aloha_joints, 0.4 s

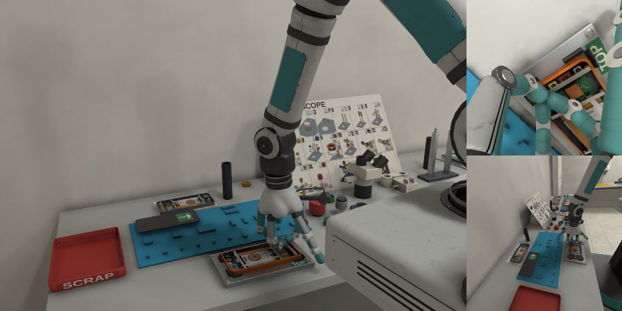R joints -12 35 123 -10 24 -60, 469 66 22, -2 -8 -100, 15 99 -8, 3, tips 0 -8 133, 105 -34 136, 7 7 134, -7 7 133, -100 -32 139. Torso joints 663. Base. Camera -198 530 501, 85 -43 -31, -46 -88 -4
[-0.202, 0.617, 2.144, -0.177, 0.424, -1.054, 0.02, 0.000, -0.008, 0.133, 0.105, -0.034, 0.136, 0.007, 0.007, 0.134, -0.007, 0.007, 0.133, -0.100, -0.032, 0.139, 0.663, 0.000, 0.000, 0.000]

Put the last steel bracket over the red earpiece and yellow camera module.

[-0.204, 0.615, 2.149, -0.178, 0.422, -1.052, 0.07, 0.000, -0.014, 0.132, 0.109, -0.036, 0.133, 0.009, 0.012, 0.133, -0.010, 0.012, 0.133, -0.107, -0.035, 0.134, 0.663, 0.000, 0.000, 0.000]
